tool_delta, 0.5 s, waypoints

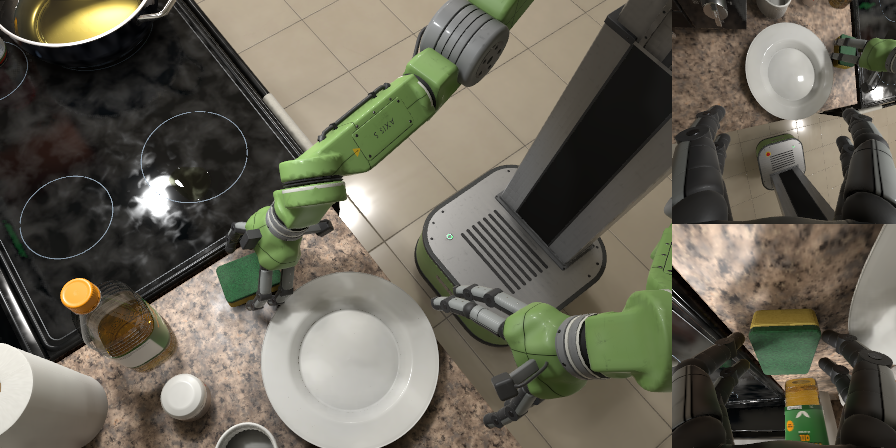R -133 848 292, -42 89 -18, 39 0 -92, 86, tips 18 -51 146, 18 50 147, -18 50 147, -18 -51 147. L 169 670 128, -42 90 13, -40 -31 86, 126, tips 18 74 147, 18 -74 147, -18 -74 147, -18 74 147. Camera 877, 0 91 41, 100 0 0

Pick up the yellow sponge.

R499501500500500500473t500513501i500486500m500486500r500514500 L500500500
